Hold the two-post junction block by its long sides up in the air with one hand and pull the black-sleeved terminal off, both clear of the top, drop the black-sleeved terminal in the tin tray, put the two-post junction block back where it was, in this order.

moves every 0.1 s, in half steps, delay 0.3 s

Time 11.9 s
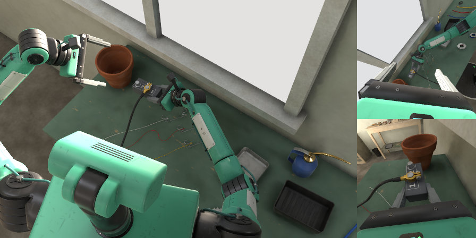C561 R462823458427551546553500585050e539806346 L439735422570568522489541409104e334757385

R577452447501522502500 L591538489485480491500
R582468447501524502500 L589538490485480491489
R572480454501522502500 L574532490488482492500e587560521
R558484462501518502500 L560526492491486495500e624606505
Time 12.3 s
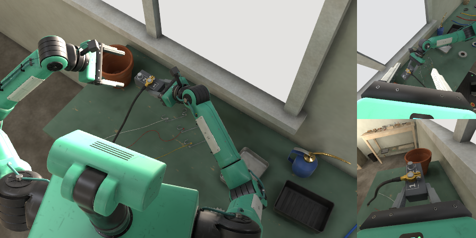C561 R471807450434551555564499577050e548809338 L455742422571567524501532405084e346762392

R551488467501514502500 L552524495491488495489e649624486
R562486462501518502500 L561530496489484494500e665620468
R577482452501524502500 L577538493486480493490e676608449
R587478445501526502500 L589542490484478494500e672590435
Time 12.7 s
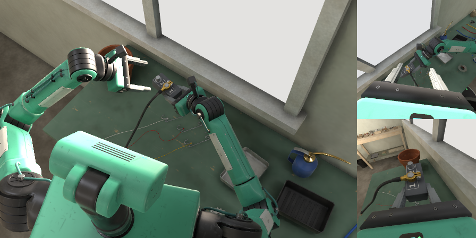C561 R486803441443551565575499566050e555813326 L470750420571566526514523404063e371782394

R590476442501526502500 L591540489484478494492e654566427
R587478445501526502500 L588544493486482493500e623550428
R583480449500524500500 L582548498489486494497e593536434
R567484458500520500500 L571548502491490495500e577528436
